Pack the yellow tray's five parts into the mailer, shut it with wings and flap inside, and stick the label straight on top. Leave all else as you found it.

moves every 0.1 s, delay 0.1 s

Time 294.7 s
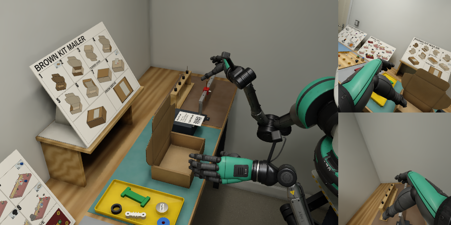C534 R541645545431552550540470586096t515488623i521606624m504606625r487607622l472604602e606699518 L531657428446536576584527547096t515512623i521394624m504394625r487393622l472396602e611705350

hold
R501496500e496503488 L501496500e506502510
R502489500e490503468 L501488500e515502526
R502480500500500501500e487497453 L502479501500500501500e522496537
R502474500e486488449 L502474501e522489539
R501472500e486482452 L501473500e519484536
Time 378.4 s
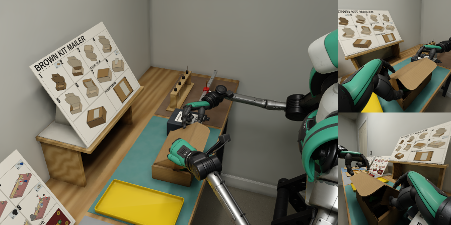C534 R522689504473562426416448487013t515529623i516569625m506544571r490540563l479539557e636682531 L516677454510582556575531441037t515489624i515418626m506457574r490460566l479461559e568670341

Rt501502500i500493499r500501498l500501499 L507495519483489498500
Rm500500498l500500499 L507500523483490498500
Rt501503500m500500498r500501498l500500498 L506504525483490498500
Rm500500498r500501498 L506505525484490498500
Rt501501500i500496499 L506505524484490498500
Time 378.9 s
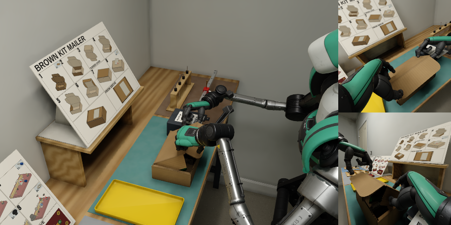C534 R522690504473562426416448487013t515528624i516568625m506544568r490541561l479540555e636682531 L520676463504594532586513450037t515489624i515418626m506457574r490460566l479461559e556674361

Rt501500500i500497499 L505504519487493498500
Rt501499500i500498499m500500501r500499501l500500501 L504502513491495499500
Ri500499500m500500502r500499502
Rt500499500m500500503r500499502l500500502 L501500501
Rt500498500m500500503r500500502l501499502
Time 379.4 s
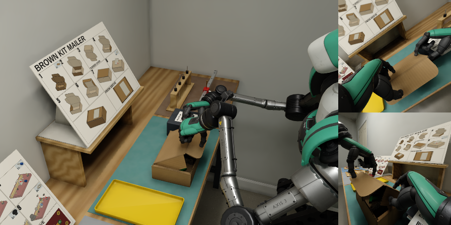C534 R522690505473562426416448487014t515527624i515568625m506544568r490541560l478540555e636682531 L522678471504599514591503460037t515489624i515418626m506457574r490460566l479461559e549673379

Ri500499500r500500502
Rm500500502l500500502
Rr500500502l500500501
Rt501501500i500497499r500500501 L500500500t500498500i500501500
Rt501500501i500498500m500500501 L501502499t500497500i500503500
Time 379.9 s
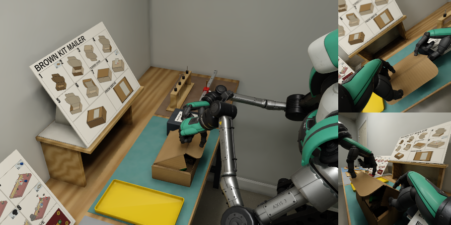C534 R522690505473562426416448487016t514525624i516569625m506544571r490541563l479540558e636682531 L522678471504599515591503460037t515489624i515418626m506457574r490460566l479461559e549673379

Rt501498501i500501500m500500502r500500501l500500501 L502505498t501488499i501511499m500500498r500500498l500500498
R501500500t501496501i500503500m500500502r500500502l500500502 L503507498501501503500t500497500i500503500m500499500r500500501l500500501
R502499501i499502500m500500502 L503508498503502507500t500496499i500505499r500500501l500500501
R507494505 L502508498505502512500t500495499i500506499m500500498r500500499l500500499
R512489509t501499500 L501508498506501516500t500494499i500507499m500500497r500500497
